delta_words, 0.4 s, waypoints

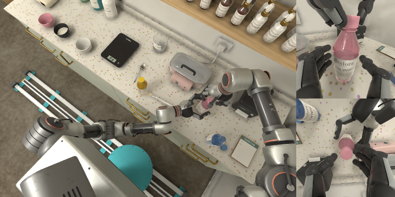R 294 764 233, 0 100 0, -78 0 62, 46, tips 0 -31 145, 23 30 146, 0 33 147, -23 25 145. L 284 857 229, 95 18 24, 24 0 -97, 73, tips 0 46 144, 23 -45 147, 0 -45 147, -23 -45 147. Base. Camera 938, -2 95 30, 100 2 0

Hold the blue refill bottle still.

R up 2 cw 1 close 2t500499500i500499501m500497500r500504500 L left 2 near 1 tipaway 0 open 5t500503501i500498500m500499500r500498500 B500501500
